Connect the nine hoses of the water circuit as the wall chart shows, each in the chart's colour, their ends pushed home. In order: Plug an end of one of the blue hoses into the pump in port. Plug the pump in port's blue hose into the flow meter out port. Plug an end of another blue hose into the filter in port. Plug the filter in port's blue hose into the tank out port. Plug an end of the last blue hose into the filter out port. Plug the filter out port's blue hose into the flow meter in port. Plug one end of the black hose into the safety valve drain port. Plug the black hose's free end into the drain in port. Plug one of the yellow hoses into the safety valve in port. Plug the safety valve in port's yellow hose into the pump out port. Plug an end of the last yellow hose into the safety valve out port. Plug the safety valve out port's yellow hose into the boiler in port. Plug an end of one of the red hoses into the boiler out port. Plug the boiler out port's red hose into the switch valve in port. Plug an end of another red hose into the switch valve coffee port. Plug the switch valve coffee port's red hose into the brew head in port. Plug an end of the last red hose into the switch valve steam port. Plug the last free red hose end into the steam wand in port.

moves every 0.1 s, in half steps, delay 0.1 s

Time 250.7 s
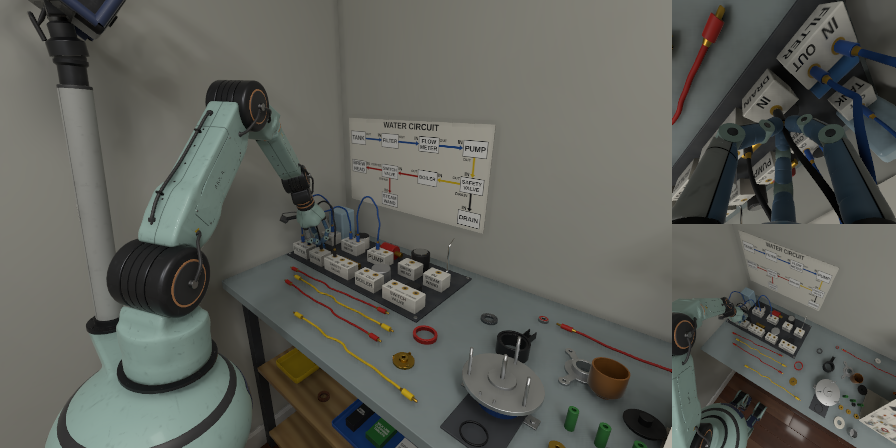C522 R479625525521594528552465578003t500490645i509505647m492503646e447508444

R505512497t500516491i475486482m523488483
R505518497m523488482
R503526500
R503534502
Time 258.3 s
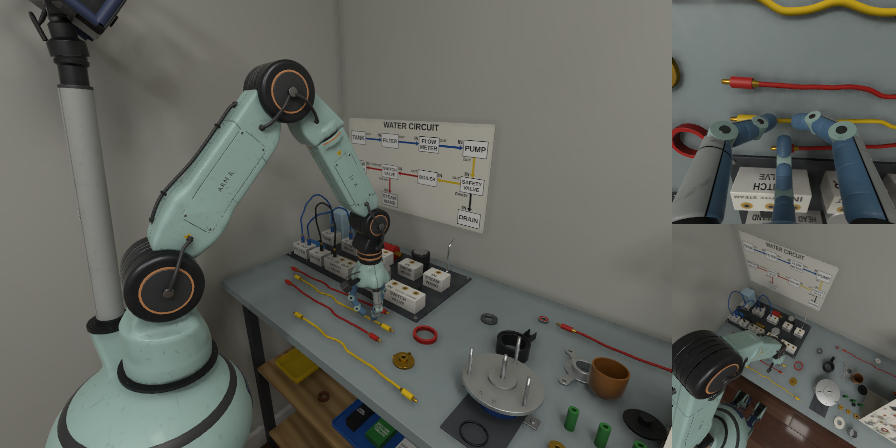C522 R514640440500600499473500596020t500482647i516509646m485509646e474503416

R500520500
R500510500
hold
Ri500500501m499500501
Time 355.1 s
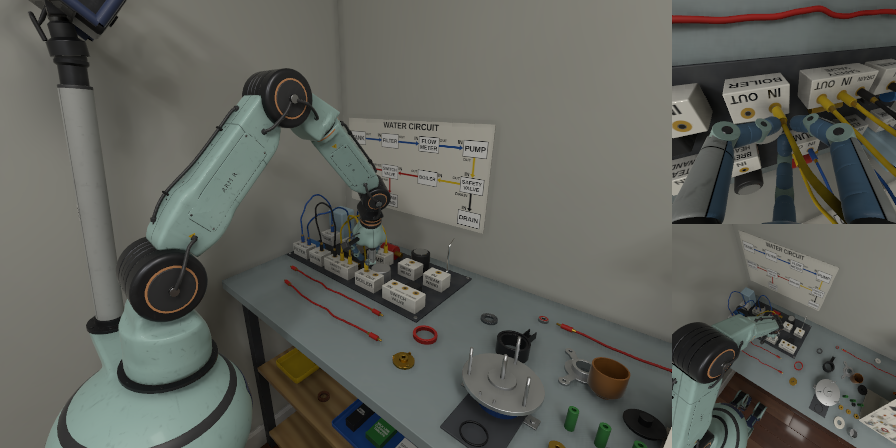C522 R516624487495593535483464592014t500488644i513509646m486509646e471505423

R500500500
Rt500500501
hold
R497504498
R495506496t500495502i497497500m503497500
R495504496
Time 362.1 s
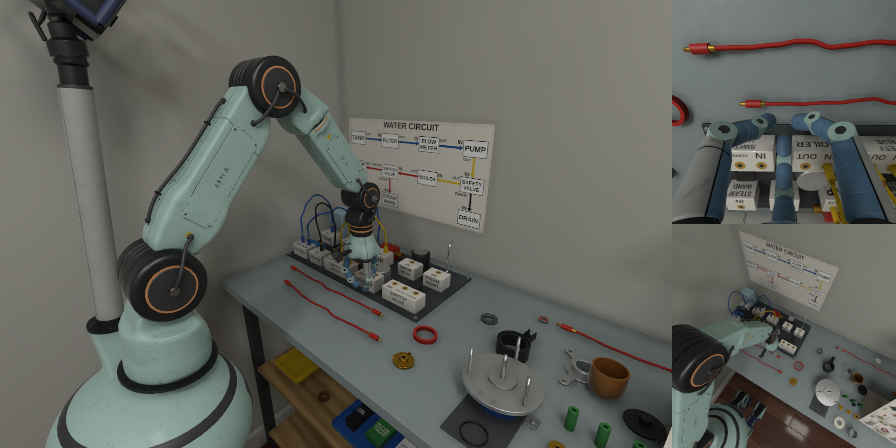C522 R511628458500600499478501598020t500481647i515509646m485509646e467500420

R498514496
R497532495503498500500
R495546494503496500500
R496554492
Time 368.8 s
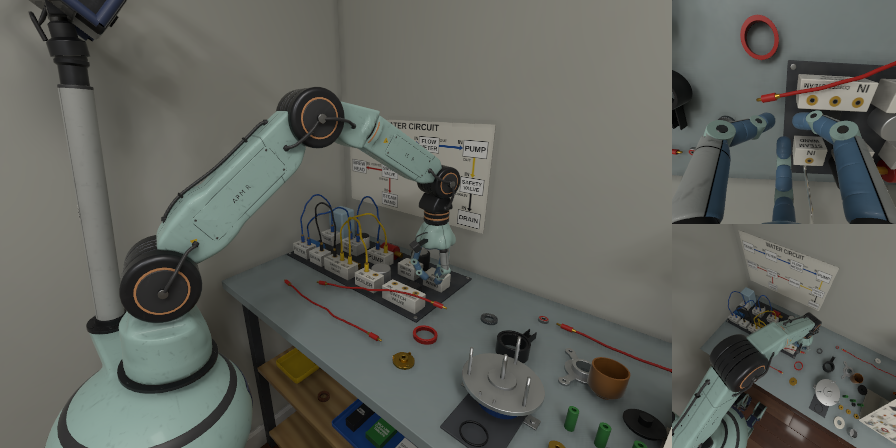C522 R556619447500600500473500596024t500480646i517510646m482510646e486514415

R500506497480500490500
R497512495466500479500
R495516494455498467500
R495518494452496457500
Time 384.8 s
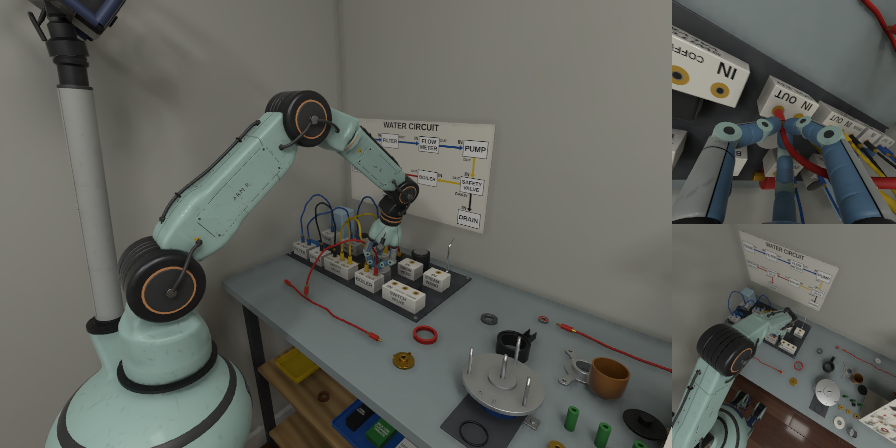C522 R522625480476595519436470571001t500488645i506504646m496504646e480515426

R493528502
R493536502
R493542502
R495538504
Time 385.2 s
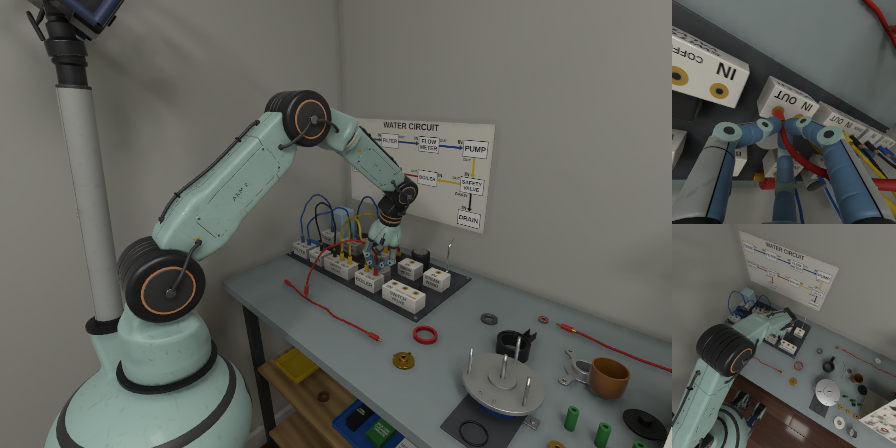C522 R522626480477595519436471571001t500488644i506505646m496504646e480515426

hold
hold
R493512502
R494494501t500514492i476485483
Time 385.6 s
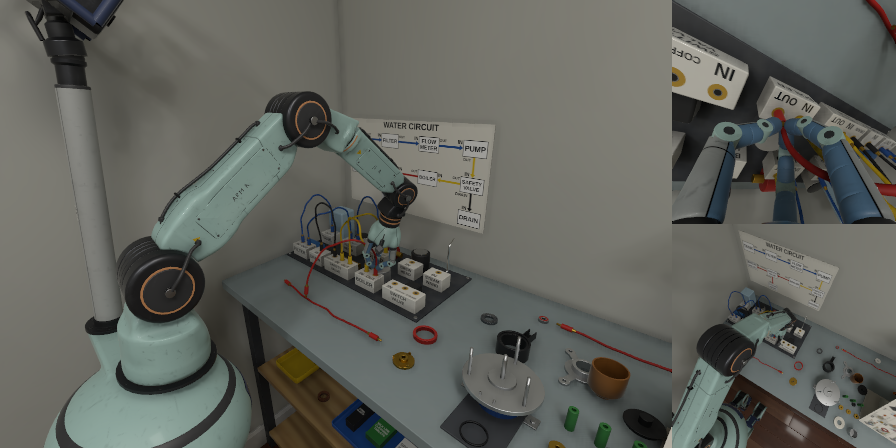C522 R522627480477596519436471571001t500489644i506505646m497505646e480515426

R496492502t500510495i484490489m514489489
Rt500501499i499499497m499499497
Rt500494501i509506500m488506500
Rt500493501i511507500m486507500
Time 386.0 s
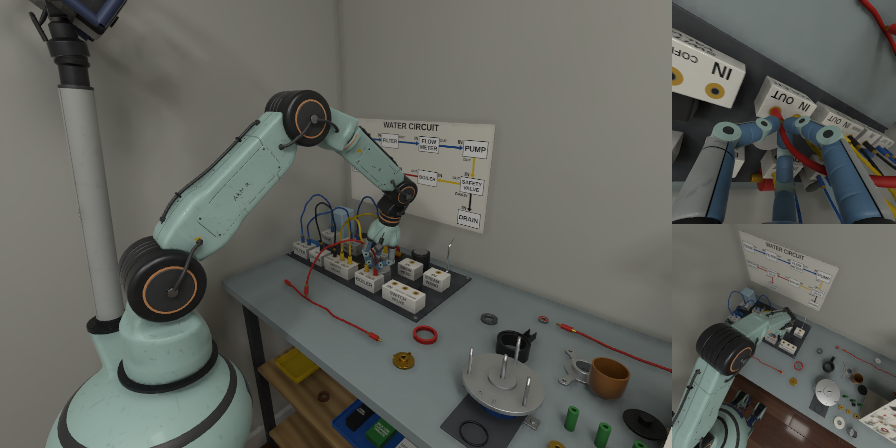C522 R521626480476595518436470571002t500486645i507504646m496504646e479515426

Rt500493501i512507501m486507501
Rt500497501i506503501m493503501
Ri502501501m498501501
R501496498t500501500
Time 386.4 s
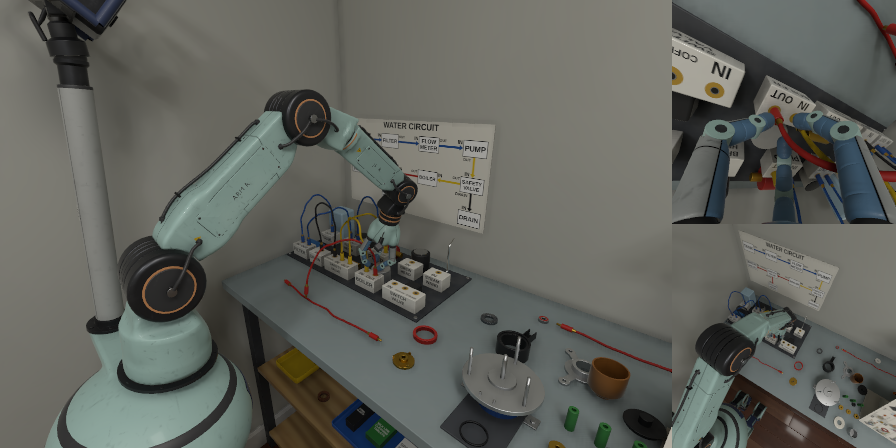C522 R521625480476595519436470571026t500479646i518510646m482511646e479514426

R505478494
R510456490
R513446490
R513450490
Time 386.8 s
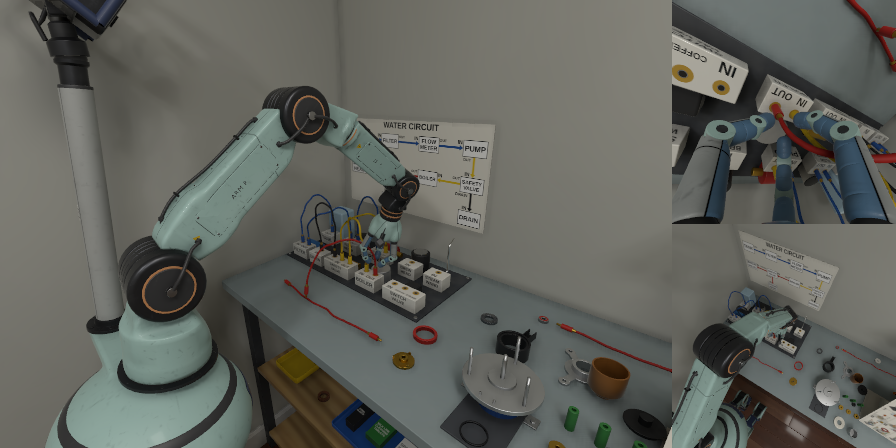C522 R522620479476595519436470571025t500480646i518510647m482510647e478512424

R508470493
hold
hold
hold
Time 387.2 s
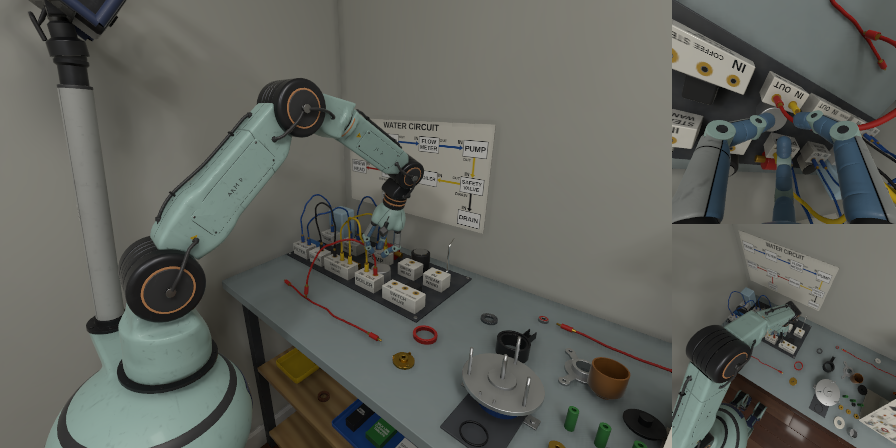C522 R524613478476595519436470571025t500480646i518510647m482510647e477510422

hold
R493500492494510501500
R485498481486522502500
R470496467476538502500
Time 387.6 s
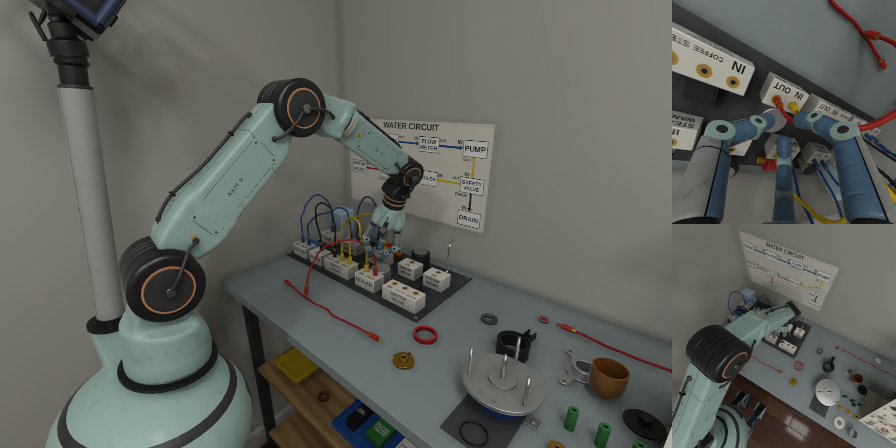C522 R524613477476595518438471573025t500480646i518510647m482510647e477509422

R458496457467554500500
R447498454464562497500
R440498456464564495500
R439498455466566491500
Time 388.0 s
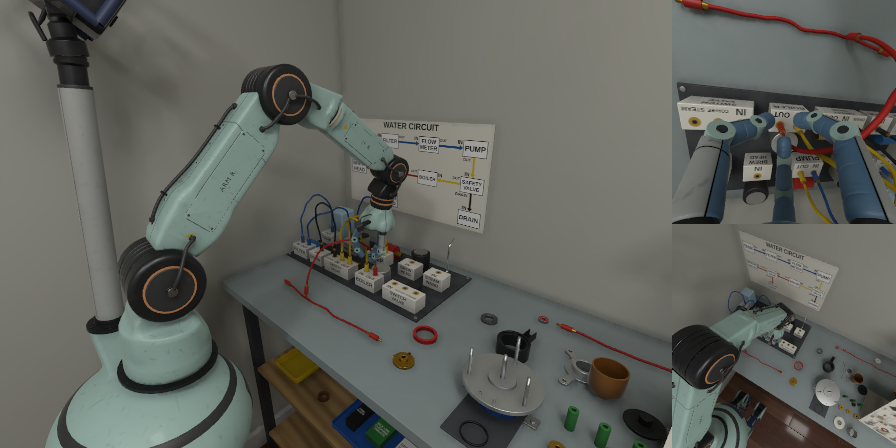C522 R515613469480598505470489595025t500480646i518510647m482510647e470503420

R438498456469566488500
R436502462470562484500
R432506470471558482500
R428510482475554480500
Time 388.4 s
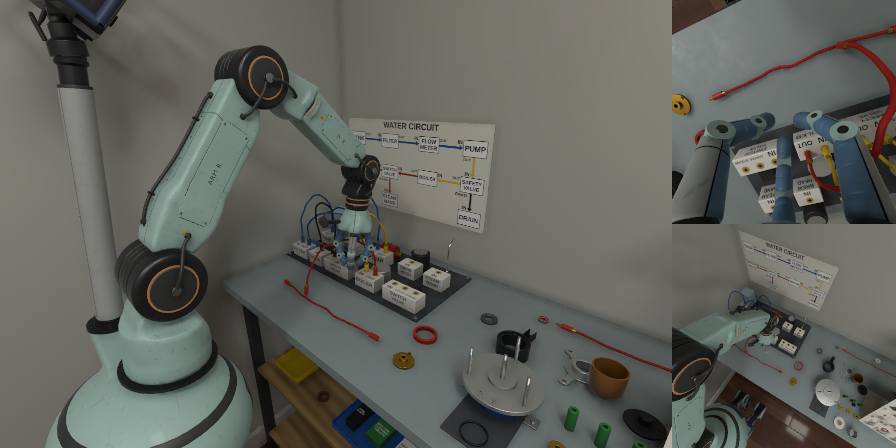C522 R502612459487599489518513598025t500480646i518510647m482510647e460496418

R428514492480550477500
R427516499483548474500
R426516501487546472500
R429518503491542470500
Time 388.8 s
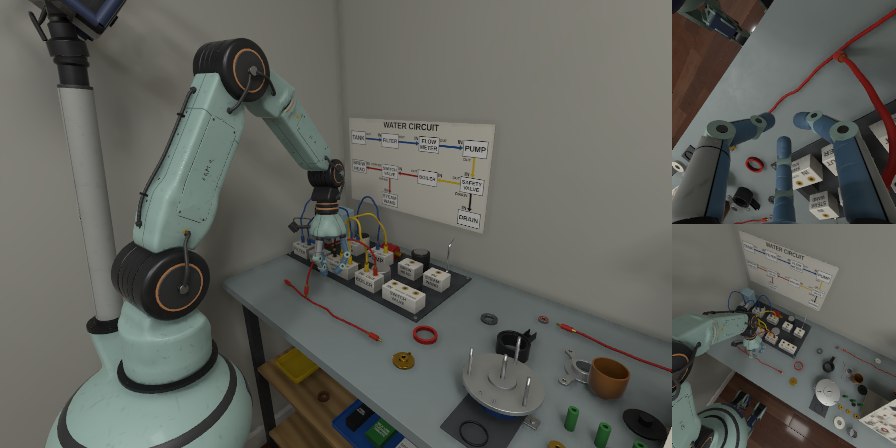C522 R486615456498597476556521580025t500480646i518510647m482510647e452493420

R432520506495540468500
R434522507499540469500
R437524509505538468500
R445528518510538467500
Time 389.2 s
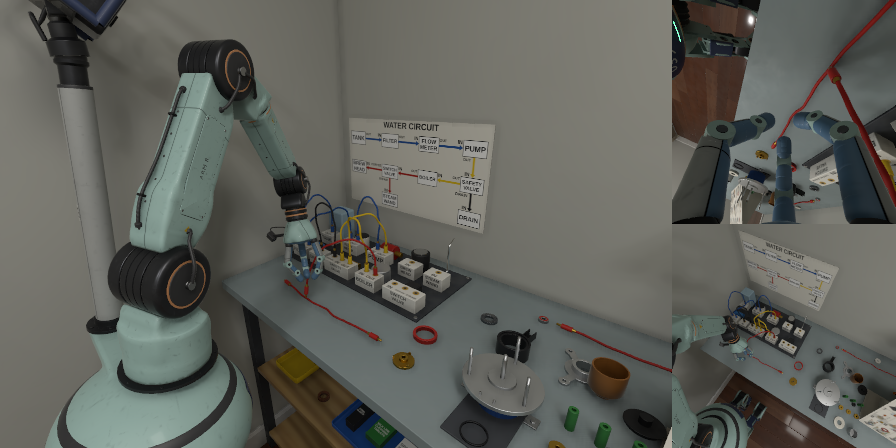C522 R471619457512594469581508558025t500480646i518510647m482510647e445492424

R452530529515540468500
R463534544521542470500
R474538553525544471500
R490544548524538476500
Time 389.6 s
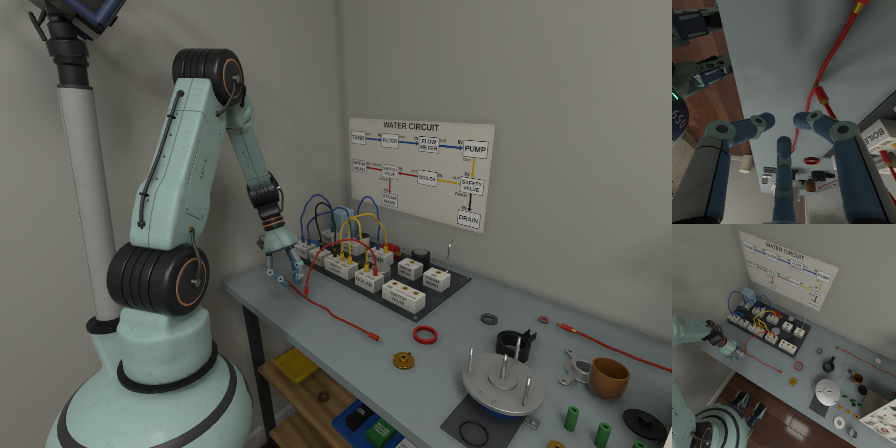C522 R461626463526592473593483532025t500480646i518510647m482510647e439495431

R506548535519528482500
R525542520513516490500
R538532507507508498500
R534518501
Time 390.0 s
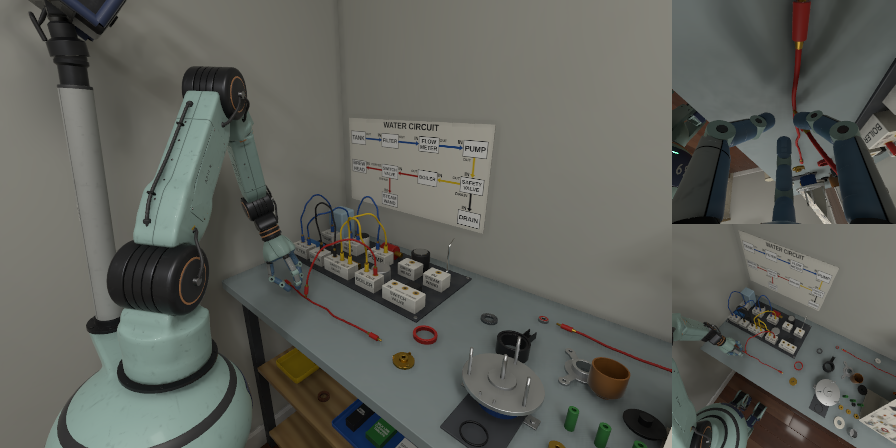C522 R462635471534591478594467508025t500480646i518510647m482510647e438502441

R523506500
R510500500
hold
hold
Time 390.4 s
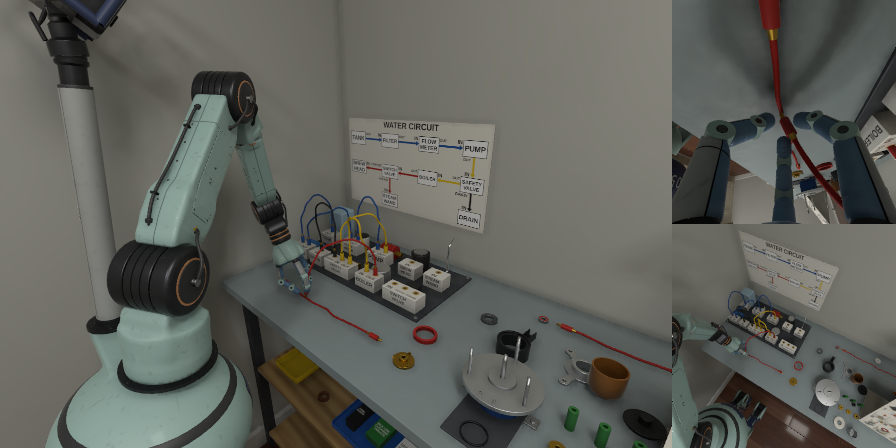C522 R467638471534592479594467507025t500480646i518510647m482510647e442504442

hold
R505500497505500497500
R511502496509500495500
R514502495511500493500
R511502496509502495500
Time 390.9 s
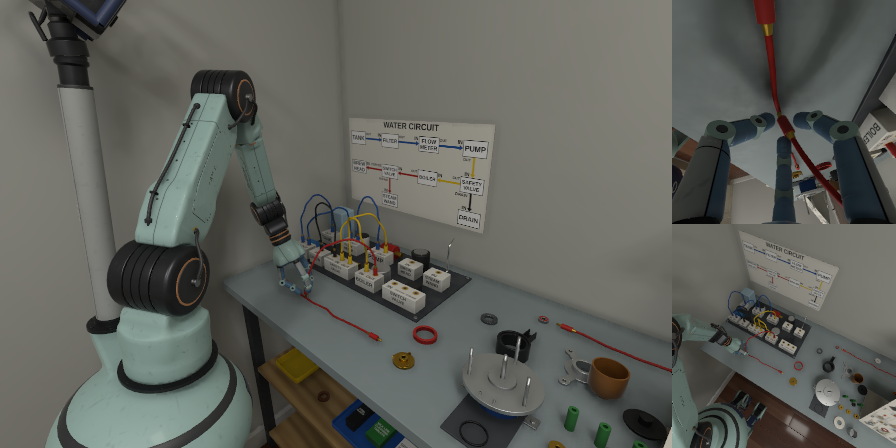C522 R469638471536592482593465506025t500480646i518510647m482510647e442503441

R506500499507502498500
hold
R500500500
Rt500505500i495497500m504497500
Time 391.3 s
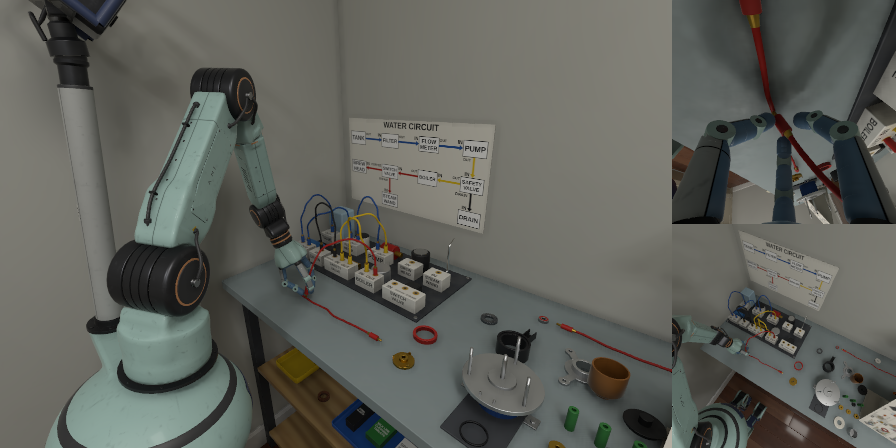C522 R470638470538592486593462503025t500480646i518510647m482510647e442502440

hold
Ri495497500m505497500
Rt500505500i495497500m505497500
Rt500505500i495497500m505498500
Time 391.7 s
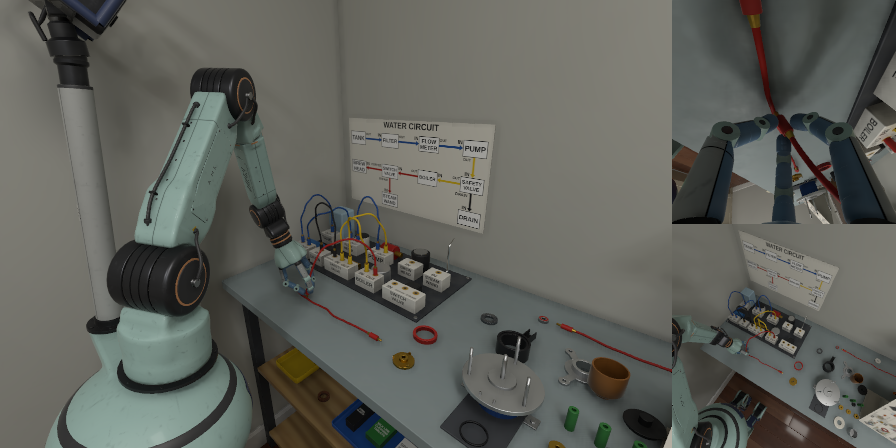C522 R470638470538592486593462503016t500484647i514508647m486508647e442503440

Rt500499500i499499499m505497500
Rt500504498i494496496m505497497
Rt500512494i484490490m515492491
Rt500520489i475487483m522488483
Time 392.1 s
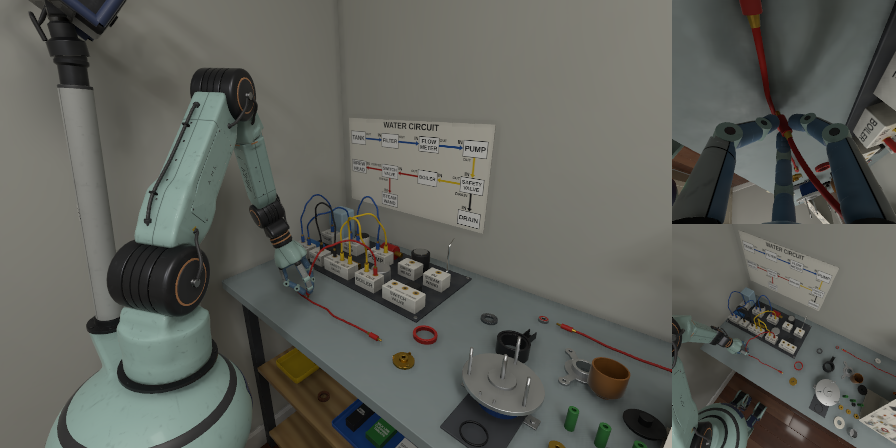C522 R470638470538592486593462503012t500485647i513507647m489506647e442503440

Rt500515492i480489487m518491488
hold
hold
R503488500
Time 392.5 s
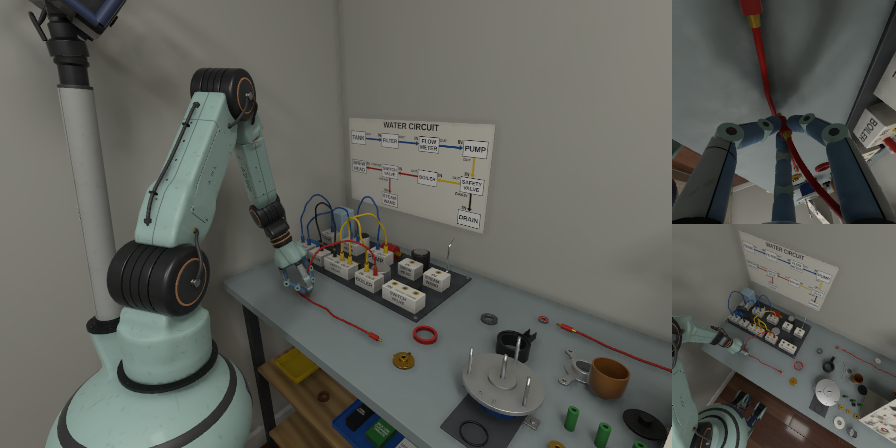C522 R470638470538592486593462503008t500488646i511506646m490505646e442503440

R507472501500498500500
R516454495500494503500
R527446488501490508500
R540448478501480516500
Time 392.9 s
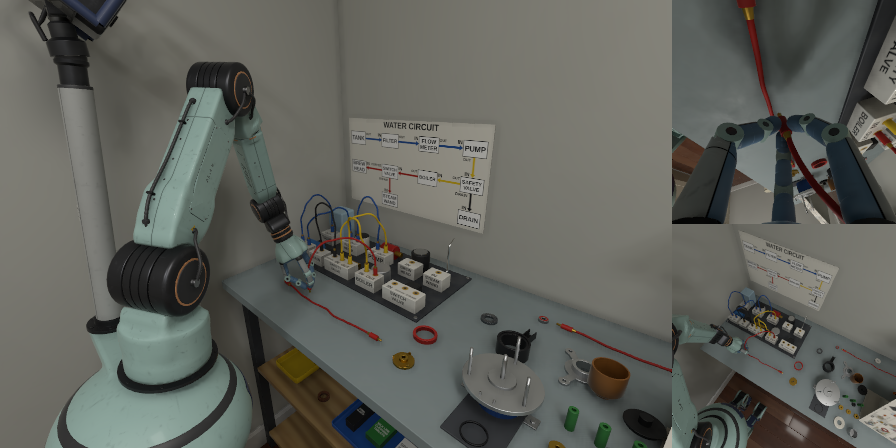C522 R472633470537592487593463505008t500488646i511506646m490505646e442499435

R552456469502470520500
R555464465505464519500t500515492i479489487
R555468462506462515500t500517490i477487484m520490486
R556468460509458507500t500515492i479489487m518491489
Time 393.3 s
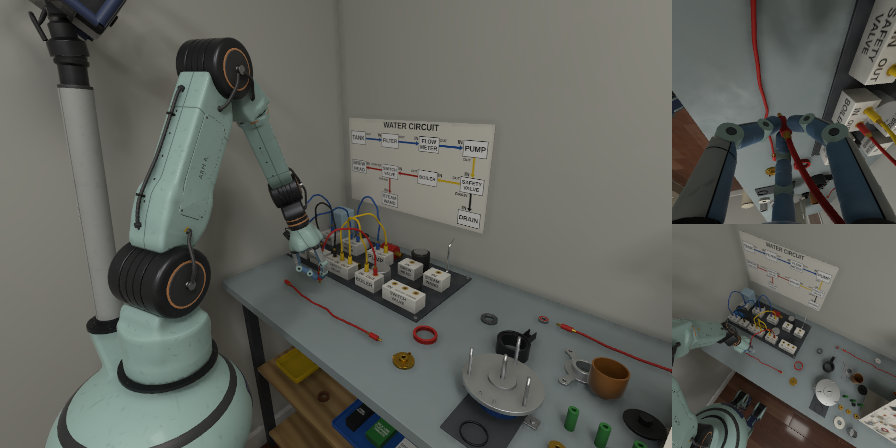C522 R482623465526596496594475523008t500488646i511506646m490505646e446491420

R555468462510456500500t500514493i480489488m517492490
R557468463509454495500
R555470465507456491500
R554478476501456488500
